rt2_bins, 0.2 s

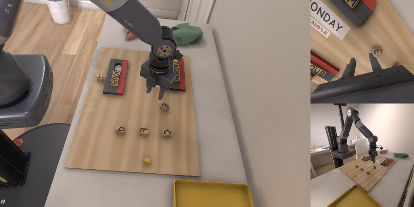R 546 -15 66, 0 1 -100, 75 -66 0, 41. Camera 414 -495 647, 17 59 -79, 98 -15 10

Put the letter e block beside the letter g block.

0 146 108 125 129 129 110 160
